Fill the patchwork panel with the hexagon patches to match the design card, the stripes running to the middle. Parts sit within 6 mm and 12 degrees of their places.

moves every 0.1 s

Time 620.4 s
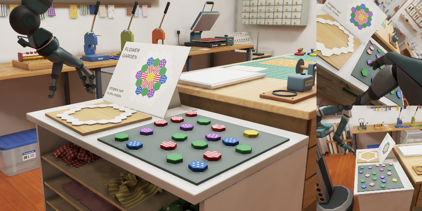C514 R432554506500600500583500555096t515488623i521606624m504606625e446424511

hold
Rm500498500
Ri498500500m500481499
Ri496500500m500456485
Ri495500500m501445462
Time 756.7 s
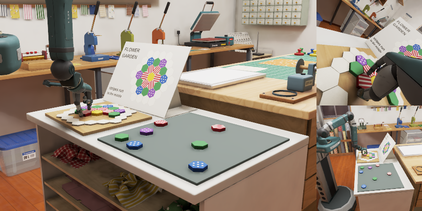C514 R427589582504598518538482591029t515515624i515575626m507545564e415454541

Rt501498500i500505500m500500506
Ri500502500m500500506
Rm500500506
R500499500
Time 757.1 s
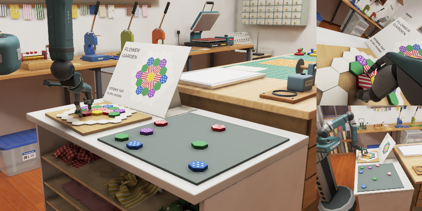C514 R427589582504598518538482591033t515513624i515580626m507544572e415454541

R500497500
R500492500
R501487500
R506485498499499498500
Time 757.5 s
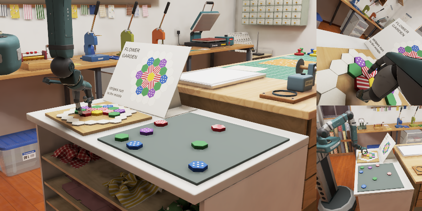C514 R427586582504598518538482591033t515513624i515580626m507544574e415451540

R512487496497499496500
R524493493495498494500
R535498489493497491500
R544500485492496488500
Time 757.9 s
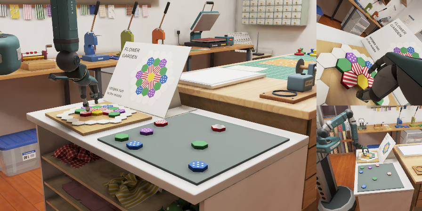C514 R436583579512599512534485593033t515513624i515580626m507544574e419447536

R550500482492495486500
R553500480492495485500
R553501478491495485500
R552501478492495485500
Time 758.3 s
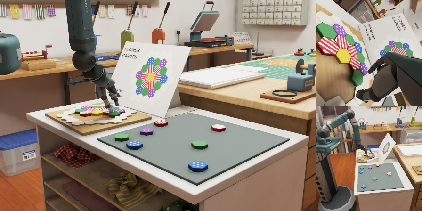C514 R455583573530595503525489596033t515513624i515580626m507544574e430448530

R552500477493496485500
R552500475493497485500
R551501474493498486500
R549503473494499486500
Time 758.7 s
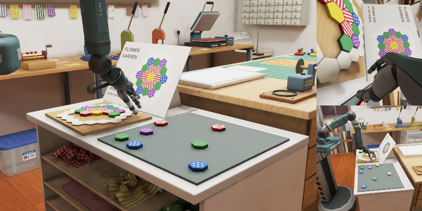C514 R480583562551586495517495598033t515513624i515580626m507544574e440450524

R546504474495499487500
R537508478495500490500
R527512484497500493500
R515517490498500496500
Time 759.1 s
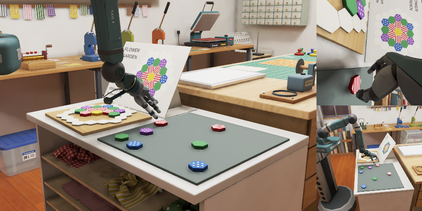C514 R496586554564577491516499599033t515513624i515580626m507544574e448457519

R507518495499500498500
R502514498
R500509499
R499505500
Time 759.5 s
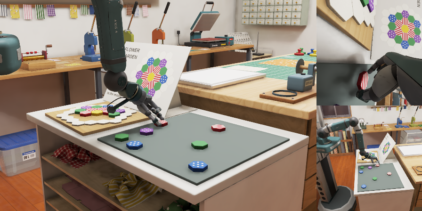C514 R498592553565575490516499599033t515513624i515580626m507544574e451463520

hold
hold
hold
Rt500505500i500495500
hold
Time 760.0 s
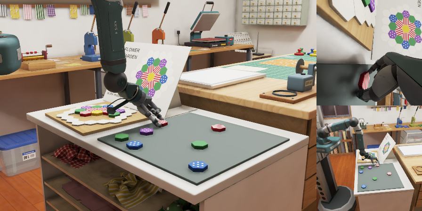C514 R498592553565575490516499599030t516516624i515577626m507544574e451463520

Rt500505500i500495500
Rt500504500i500494500
Rt500504500
Rt500501500i500498500
Rt500505499i501495499m500500499
Rt500506499i501494499m500500497
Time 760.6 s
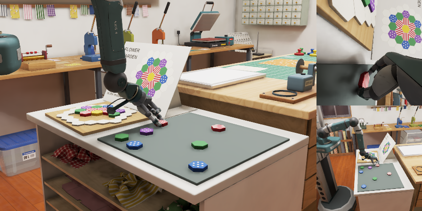C514 R498592553565575490516499599025t516518625i515573626m507544574e451463520

R501500500501501501500t500508499i501492499
R501499500501503505500m500500497
R502498500502506509500m500500497
R503498500503510513500m500500497
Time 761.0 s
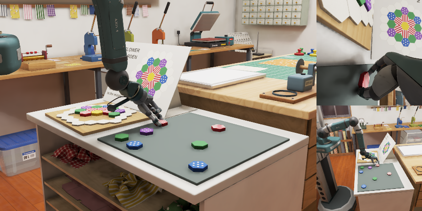C514 R498592553559580488521499598024t515519624i516573626m507544570e451462519

R503499500504512514500
R503498500505513514500m500500497
R503498500506514514500
R502499500506514513500
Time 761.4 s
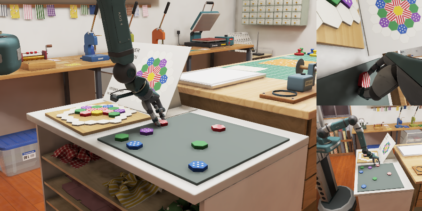C514 R499592553539591485539499592024t515519624i516573626m507544566e451458517

R503499500506514512500t502508499m500501498
R503499499506515511500
R502500499507515511500
R502500499507516510500
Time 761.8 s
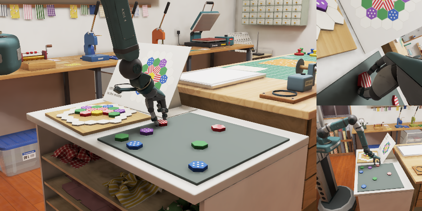C514 R499592553520597487558499582024t515519624i516573626m507545564e451457516

R502500499507514508500
R501500499506511506500
R500500499504507504500t501504499i500496499
R500500499t500499500i500499500
